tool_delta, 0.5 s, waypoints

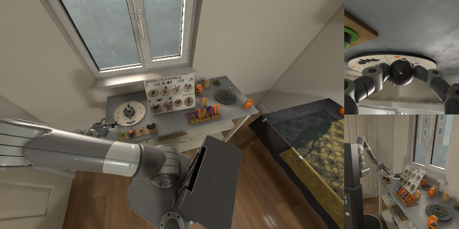R -459 769 467, 21 68 70, -95 -3 31, 31, tips 0 -28 175, 30 95 176, 0 27 178, -30 95 176. Base. Head -63 53. Camera 829, 0 80 60, 100 0 0

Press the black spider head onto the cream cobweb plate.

R450500477510508482486t500525490i500500499m500462482r500500500 B500500500 E500500
